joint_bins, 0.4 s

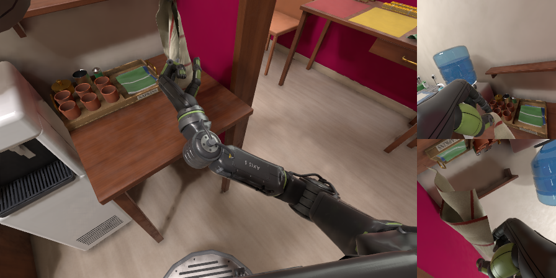R joints 36 14 -57 115 -54 -56 -38, 533 -26 279, 79 -43 44, 48 88 -1, 9, tips 15 30 124, 16 64 126, 6 44 75, -10 40 66, -21 39 60. L joints 129 -11 -107 61 74 -115 128, 554 9 413, 49 23 -84, -27 -88 -39, 0, tips 15 -40 124, 17 -54 125, 6 -45 63, -10 -43 56, -22 -42 51. Torso joints 373. Base. Head -8 52. Camera 97 -12 535, 61 -9 -79, -14 -99 0

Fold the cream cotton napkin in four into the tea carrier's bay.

120 130 122 117 97 136 145 21 128 128 128 128 128 128 128 128 128 128 128 128 128 128 128 128 128 128 128 128 128 128 0 128 128 128 128 128 128 128 128 128 128 128 128 128 128 128 128 128 128 128 128 128
